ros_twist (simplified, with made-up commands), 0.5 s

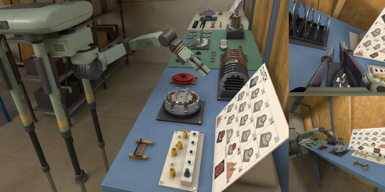R 778 121 150, 77 -24 -60, 4 -91 41, 13. Base. Camera 834 -919 605, -29 82 -49, 95 29 -8

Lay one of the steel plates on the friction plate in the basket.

twist: {linear: {x: 0.103, y: 0.044, z: 0.013}, angular: {x: 0.71, y: 0.14, z: -0.10}}
gripper: {position: 0.013}
cmd_vel: {linear: {x: 0.000, y: 0.000}, angular: {z: 0.000}}
